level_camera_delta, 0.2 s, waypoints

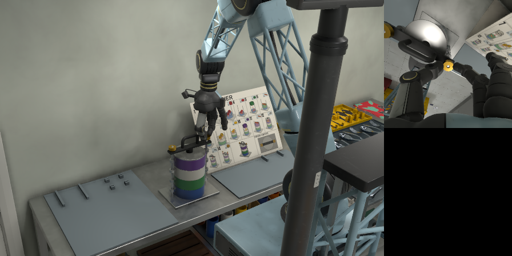R 72 732 1414, 0 100 -1, 48 1 88, 21, tips 0 -23 175, 30 95 176, 0 21 177, -30 95 176. Base. Camera 972, 1 45 89, 100 -2 0

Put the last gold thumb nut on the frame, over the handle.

R499501500500497500486t500501499i500500500m500497499r500500500 B500500500
